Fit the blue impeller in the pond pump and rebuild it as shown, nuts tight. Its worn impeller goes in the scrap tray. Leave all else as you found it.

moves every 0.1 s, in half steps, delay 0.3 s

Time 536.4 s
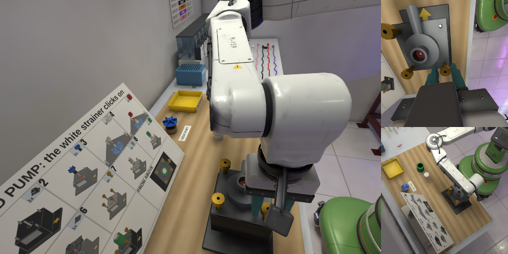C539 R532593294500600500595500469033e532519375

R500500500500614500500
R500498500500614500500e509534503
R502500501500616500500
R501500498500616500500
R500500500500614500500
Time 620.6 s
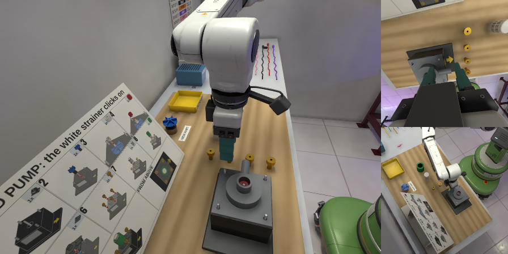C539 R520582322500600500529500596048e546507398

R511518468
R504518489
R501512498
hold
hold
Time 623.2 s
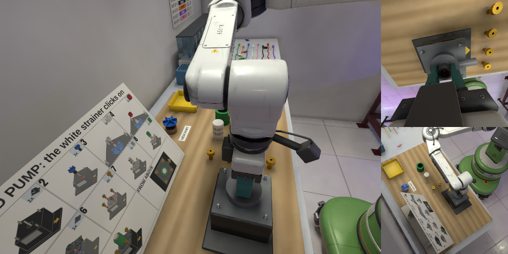C539 R525594308500600500529500596032e538514387

R500484500
R500466500e501486503
R500448500e501476503
R503442503e504468508
R511444523e516466527
R521454548
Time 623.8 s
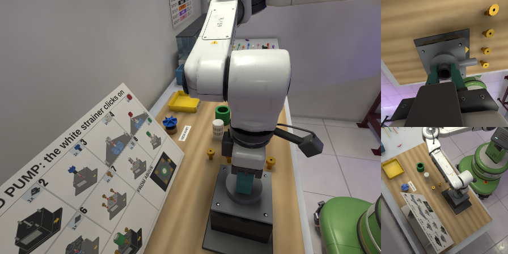C539 R524588308500600500529500596031e538511388

R533476575
R540492591
R543506600
R545512601
R545520601
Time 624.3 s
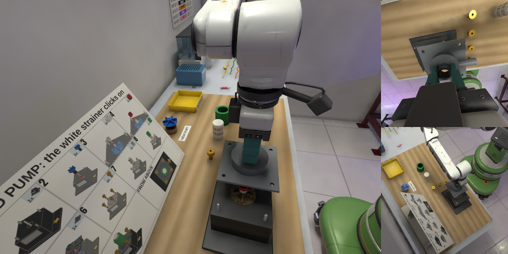C539 R530579320500600500529500596031e545505397

R543526598
R542530598
R542534596
R541542593e611514546
R540548591
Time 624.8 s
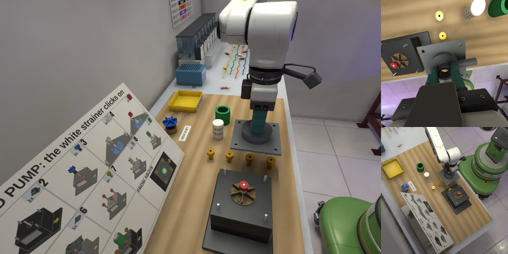C539 R542585349500600500528500596031e575504421

R537558586
R532566577
R525578560
R519582541
R510566520
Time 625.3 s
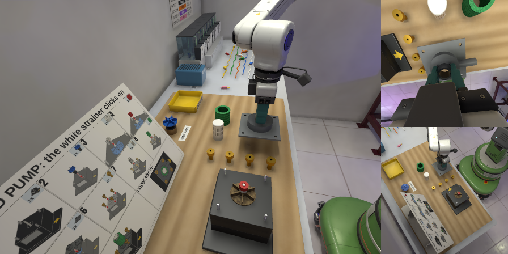C539 R552599372500600500529500596031e601508430

R504542508
R500524500e501524498
R500514500
R500506500
R500500500
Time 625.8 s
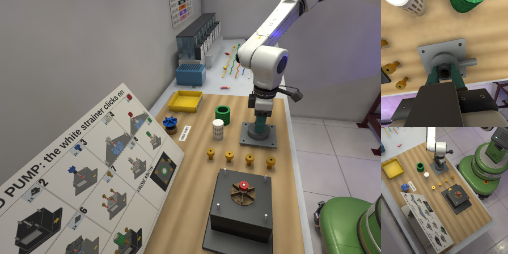C539 R555614377500600500528500596031e605516430

hold
hold
R500502500500502500517
hold
R500502500500500500500
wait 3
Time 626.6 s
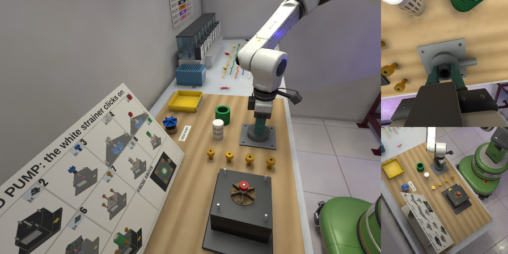C539 R555615377500600500529500596031e606518430

hold
R500498500
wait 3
R500474500
R499448497500500500486
R495426485
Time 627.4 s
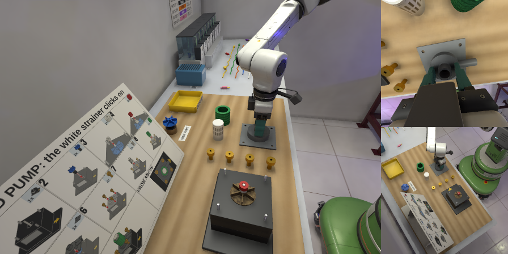C539 R555615377500600500529500596048e606518430

R486418467
R477420445
R469432427e426484486
R465446415
R463456408
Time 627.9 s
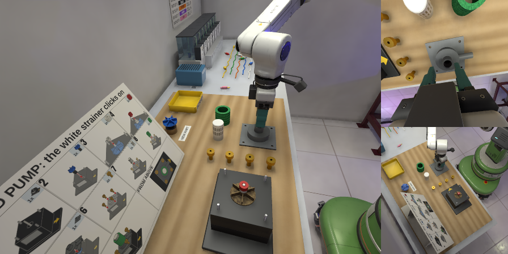C539 R553599373500600500529500596042e600507430

R460464405
R458470404
R458474402
R459480400
R459484400
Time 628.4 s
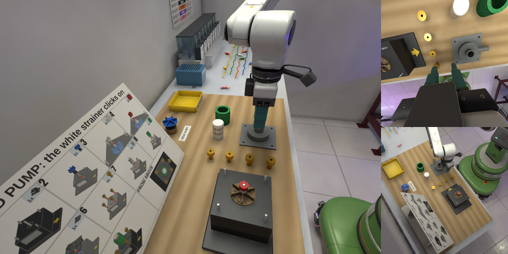C539 R543586350500600500529500596034e573506420

R457488402
R457496402e417518417
R460502403
R466514418
R475522440
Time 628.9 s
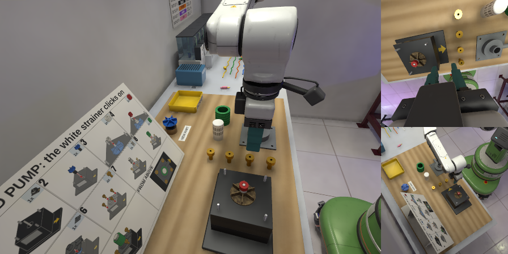C539 R531582324501600500529500596034e548508400

R485524469
R495518490
R500510500
R500504500
hold
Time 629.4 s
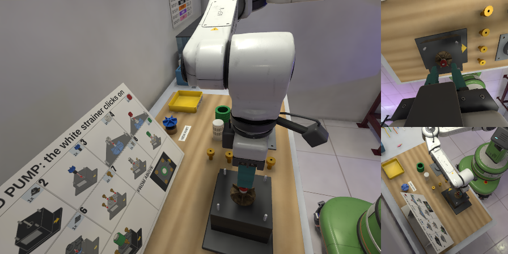C539 R525587308501600500529499596034e538512388

hold
hold
R500512500
R500524500
R500532500
R502530501
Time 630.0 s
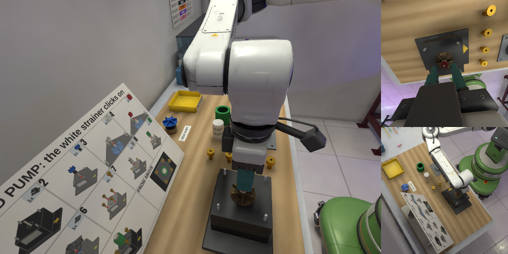C539 R524588308500600500529500596034e538513388

R501518498
hold
R500500500
R501500503500500500477
hold
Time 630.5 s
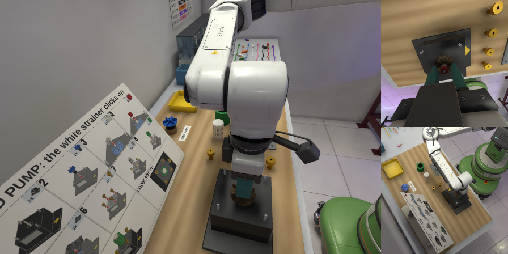C539 R525594308500600500529500596034e538516387

R500498500
hold
hold
hold
hold
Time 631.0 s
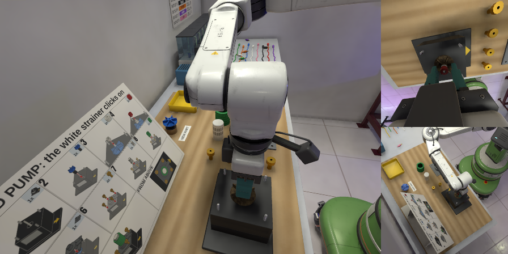C539 R525594308500600500529500596031e538516387

hold
R500500500500500500492
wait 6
R500480500
R499462502
R485462518
R468476537
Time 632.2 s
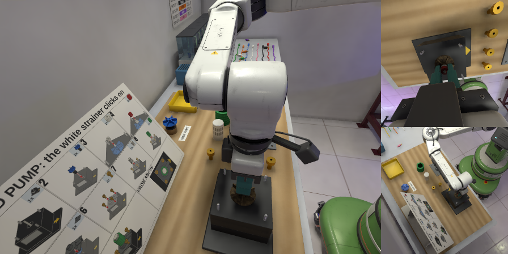C539 R524594308500600500529500596018e538516387

R449496558
R436512573
R429526579
R432534578
R435544574
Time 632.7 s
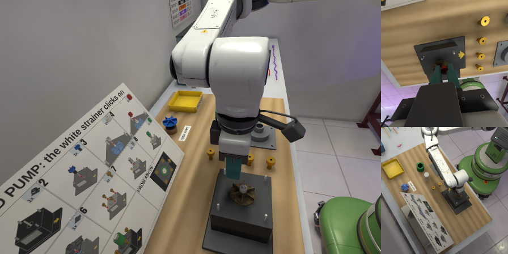C539 R516588317501600500529500596018e543512395

R436552573e518538515
R440564566e513544507
R450574556
R464586542501500503500
R475588527
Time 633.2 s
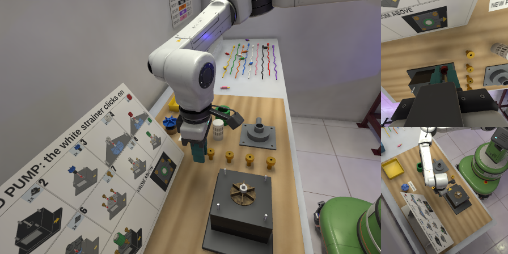C539 R499599337501600500529500596018e548520400

R487570512
R497544503
R500524500
R501516498
hold
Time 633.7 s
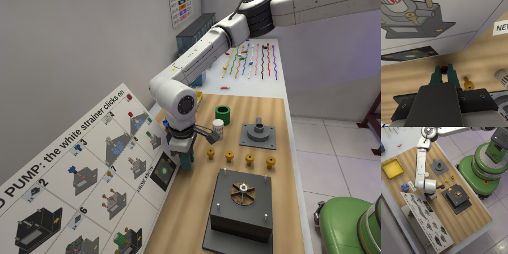C539 R492620346500600500529500596018e548530397

hold
R502502501500500500516
hold
hold
R500500500
hold
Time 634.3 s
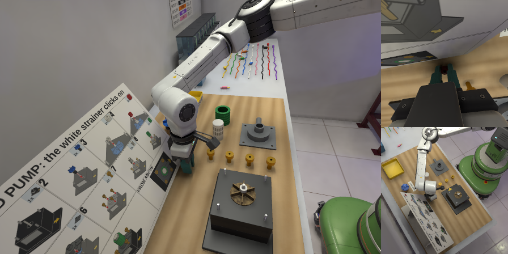C539 R492622345500600500529500596018e548531396

hold
hold
hold
R500484500
R503464499500500500497
R507434492
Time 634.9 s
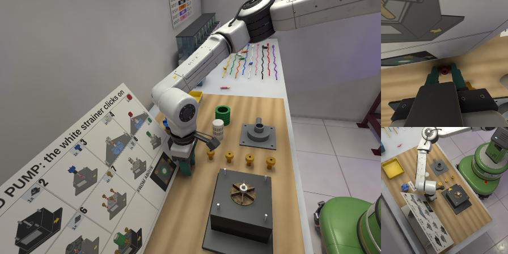C539 R492622345500600500529500596034e548531396

R518412481
R530404464
R543410452
R554420439e494462500
R562432433
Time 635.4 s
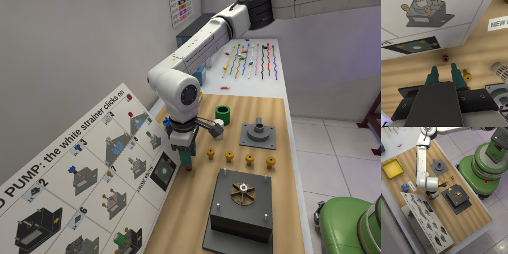C539 R495605342499600500529500596031e548521400

R565442426
R568450422
R571462419
R571472421
R560490432
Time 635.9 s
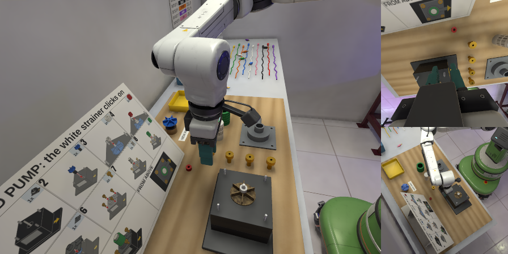C539 R511588324499600500529500596031e545511397

R545506450
R525516473
R510516491
R501512498
hold
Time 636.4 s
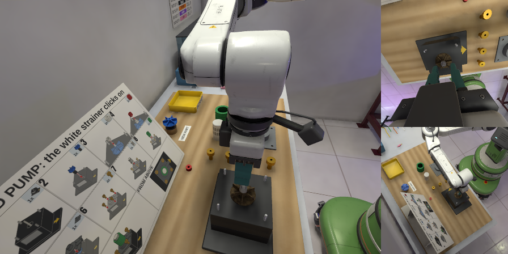C539 R524586309500600500529500596031e539510389

hold
hold
R502518501
R502536501
R500544500
R498536499
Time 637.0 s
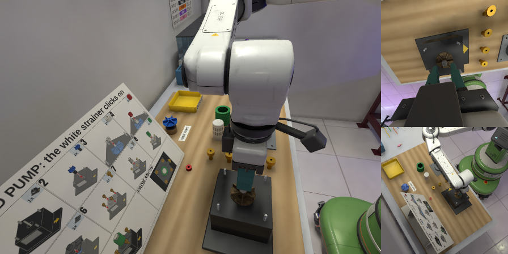C539 R524588308500600500529500596031e538513388

R500522500
hold
hold
R502500501500500500478
hold
